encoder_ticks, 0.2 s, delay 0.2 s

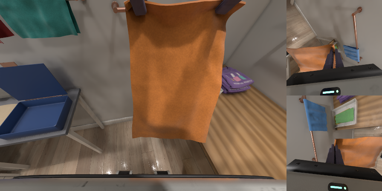R joints 130 45 -70 115 98 -104 -14, 417 -167 1250, 68 7 -73, -74 9 -67, 3. L joints 123 21 -63 105 91 -101 -12, 418 7 1250, 64 -24 -73, 74 -8 67, 8. Torso joints 315. Base. Head 0 50. Camera 147 0 1279, 64 0 -77, 0 -100 0
3529,2563,1256,3358,3161,869,1887,3,3447,2288,1327,3247,3078,898,1909,8,315,0,0,2048,2049,2616

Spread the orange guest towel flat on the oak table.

3529,2562,1256,3356,3162,867,1887,0,3447,2289,1327,3249,3078,897,1910,7,315,0,0,2048,2049,2616
